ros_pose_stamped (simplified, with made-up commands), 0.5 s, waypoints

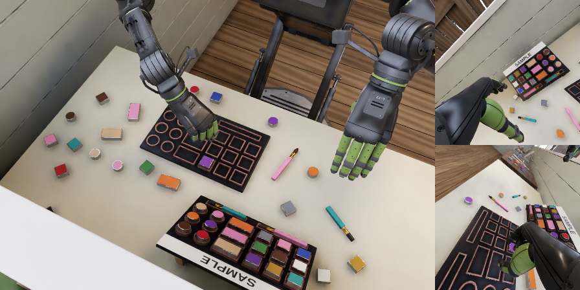R 503 -75 70, -2 1 -100, 17 99 0, 23, tips 15 20 124, 15 74 125, 6 44 73, -10 40 63, -21 38 58. L 529 263 292, 0 0 -100, -100 0 0, 96, tips 15 12 123, 21 -106 124, 4 -106 125, -13 -107 122, -28 -104 102. Base. Camera 1008 226 965, -47 -24 -85, -45 89 0
right_pose: {position: {x: 0.5035, y: -0.0752, z: 0.0698}, orientation: {x: -0.086, y: -0.996, z: -0.002, w: 0.009}}
right_gripper: {position: 0.0232}
right_thumb: {thumb_x: 0.0152, thumb_y: 0.0205, thumb_z: 0.1239}
right_index: {index_x: 0.0146, index_y: 0.0736, index_z: 0.1253}
right_middle: {middle_x: 0.0064, middle_y: 0.0437, middle_z: 0.0733}
right_ring: {ring_x: -0.0100, ring_y: 0.0402, ring_z: 0.0634}
right_little: {little_x: -0.0211, little_y: 0.0380, little_z: 0.0577}
left_pose: {position: {x: 0.5287, y: 0.2626, z: 0.2925}, orientation: {x: 0.707, y: -0.707, z: 0.000, w: 0.001}}
left_gripper: {position: 0.0960}
left_thumb: {thumb_x: 0.0150, thumb_y: 0.0120, thumb_z: 0.1231}
left_index: {index_x: 0.0211, index_y: -0.1056, index_z: 0.1242}
left_middle: {middle_x: 0.0040, middle_y: -0.1062, middle_z: 0.1253}
left_ring: {ring_x: -0.0126, ring_y: -0.1069, ring_z: 0.1215}
left_little: {little_x: -0.0282, little_y: -0.1044, little_z: 0.1022}
base: {forward: 0.0000, left: 0.0000, turn_left: 0.000}

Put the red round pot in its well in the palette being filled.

right_pose: {position: {x: 0.4203, y: -0.1338, z: 0.0701}, orientation: {x: -0.241, y: -0.971, z: -0.005, w: 0.007}}
right_gripper: {position: 0.0234}
right_thumb: {thumb_x: 0.0154, thumb_y: 0.0202, thumb_z: 0.1239}
right_index: {index_x: 0.0144, index_y: 0.0740, index_z: 0.1252}
right_middle: {middle_x: 0.0064, middle_y: 0.0438, middle_z: 0.0738}
right_ring: {ring_x: -0.0100, ring_y: 0.0402, ring_z: 0.0663}
right_little: {little_x: -0.0213, little_y: 0.0385, little_z: 0.0588}
left_pose: {position: {x: 0.5286, y: 0.2622, z: 0.2929}, orientation: {x: 0.707, y: -0.707, z: -0.001, w: 0.001}}
base: {forward: 0.0000, left: 0.0001, turn_left: 0.000}
